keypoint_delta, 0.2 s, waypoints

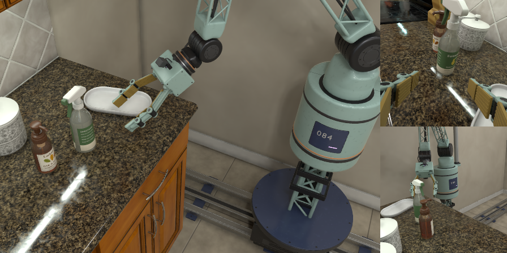R -172 908 1033, -74 58 -35, -42 0 91, 118. Camera 1012, 3 68 73, 100 -4 0

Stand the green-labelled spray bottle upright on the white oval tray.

R493503497501500500501500500
